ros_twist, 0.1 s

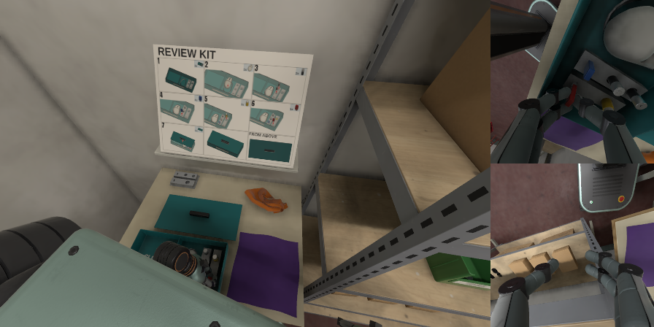R 219 -260 919, 18 -5 -98, 4 100 -4, 39, tips 0 -29 146, 12 27 147, -12 27 147. L 198 190 861, 9 -30 -95, 76 63 -13, 0, tips 0 7 146, 12 -10 147, -12 -7 146. Base. Head 22 50. Camera 121 29 1636, 60 24 -77, 37 -93 0

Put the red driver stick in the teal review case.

right_twist: {linear: {x: 0.000, y: 0.004, z: 0.001}, angular: {x: 0.00, y: 0.00, z: 0.00}}
right_gripper: {position: 0.039}
right_thumb: {thumb_x: 0.000, thumb_y: 0.000, thumb_z: 0.000}
right_index: {index_x: 0.000, index_y: 0.000, index_z: 0.000}
right_middle: {middle_x: 0.000, middle_y: 0.000, middle_z: 0.000}
left_twist: {linear: {x: 0.002, y: 0.010, z: -0.001}, angular: {x: -0.09, y: 0.00, z: -0.01}}
left_gripper: {position: 0.000}
left_thumb: {thumb_x: 0.000, thumb_y: 0.000, thumb_z: 0.000}
left_index: {index_x: 0.000, index_y: 0.000, index_z: 0.000}
left_middle: {middle_x: 0.000, middle_y: 0.000, middle_z: 0.000}
cmd_vel: {linear: {x: 0.000, y: 0.000}, angular: {z: 0.00}}
head: {pan: 0.00, tilt: 0.00}
